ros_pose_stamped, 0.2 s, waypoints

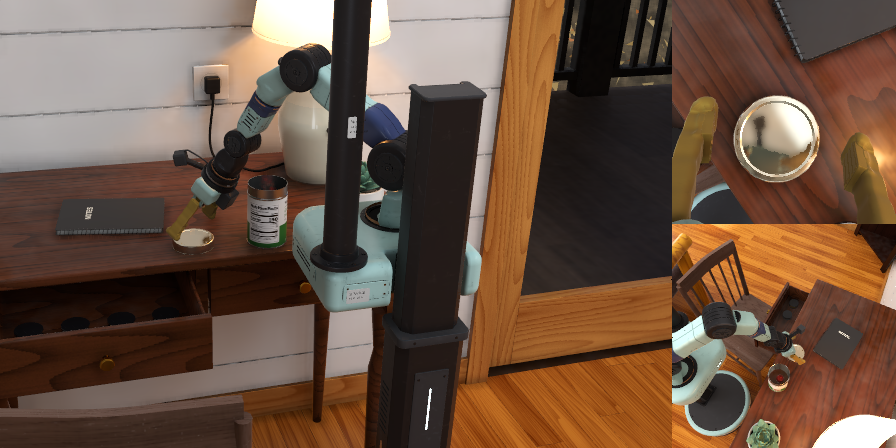R 368 291 184, 37 35 -86, 69 -73 0, 100. Camera -1291 583 991, 85 -30 -43, -31 -95 5
pose: {position: {x: 0.3680, y: 0.2915, z: 0.1836}, orientation: {x: -0.896, y: -0.355, z: -0.248, w: 0.099}}
gripper: {position: 0.1000}

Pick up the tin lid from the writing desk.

pose: {position: {x: 0.3680, y: 0.2917, z: 0.1624}, orientation: {x: -0.896, y: -0.356, z: -0.246, w: 0.098}}
